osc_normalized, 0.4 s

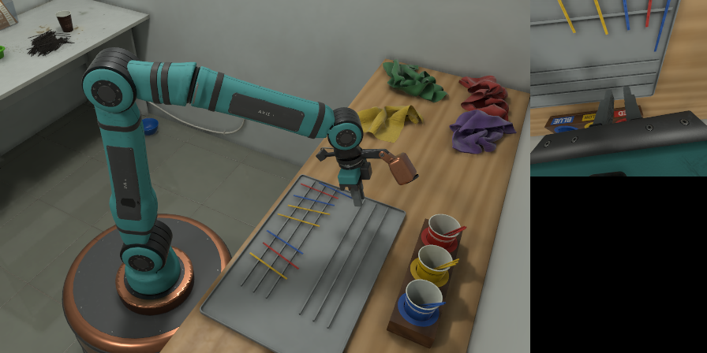R 490 461 104, 25 15 -96, -51 86 0, 19. Camera 1030 -277 977, -59 46 -67, 61 79 0

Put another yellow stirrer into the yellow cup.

[-0.296, -0.170, -0.245, -0.184, 0.291, 0.085, 0.66]
